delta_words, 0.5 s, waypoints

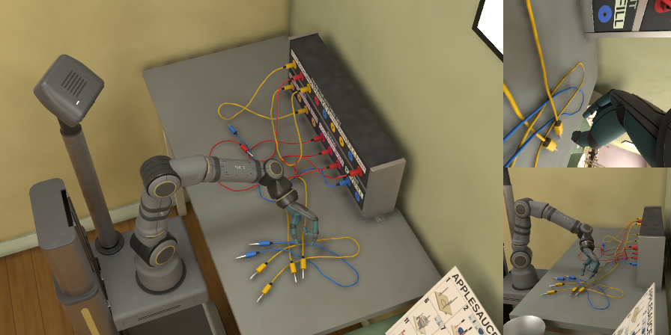R 116 1514 990, -6 70 -71, 100 0 -8, 17, tips 13 18 104, 13 59 105, 5 37 63. Base. Camera 1580, -2 77 64, 100 2 0

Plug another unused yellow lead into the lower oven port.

R down 41 near 32 tipaway 4 ccw 2 tipright 1 close 9t500502500i500496500m501500500 B500500500
